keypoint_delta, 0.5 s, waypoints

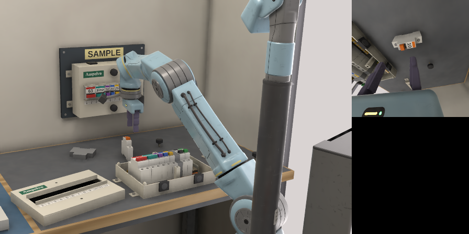R -134 502 1604, 0 100 0, -37 0 93, 56. Base. Camera 621, 1 28 96, 100 -4 0

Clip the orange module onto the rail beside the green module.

R485513512496501501499500502 B500500500
